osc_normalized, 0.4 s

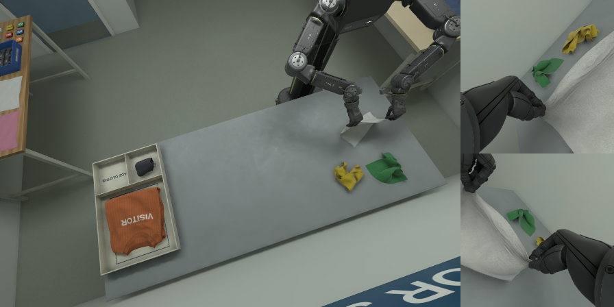R 580 -173 144, 11 2 -99, 97 21 11, 0, tips 13 34 105, 19 43 106, 4 39 106, -11 38 103, -23 40 92. L 602 40 121, 9 -1 -100, -99 12 -9, 0, tips 11 -33 105, 18 -36 103, 2 -40 106, -10 -38 102, -23 -40 92. Base. Camera 945 -894 1187, -35 3 -93, 28 96 -7

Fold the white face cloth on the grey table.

[0.020, 0.047, 0.252, 0.030, -0.130, -0.054, 1.00, 0.000, 0.000, 0.000, 0.000, 0.000, 0.000, 0.000, 0.000, 0.000, 0.000, 0.000, 0.000, 0.000, 0.000, 0.000, -0.042, 0.102, 0.321, -0.022, -0.140, 0.039, 1.00, 0.000, 0.000, 0.000, 0.000, 0.000, 0.000, 0.000, 0.000, 0.000, 0.000, 0.000, 0.000, 0.000, 0.000, 0.000, 0.000, 0.000, 0.000]
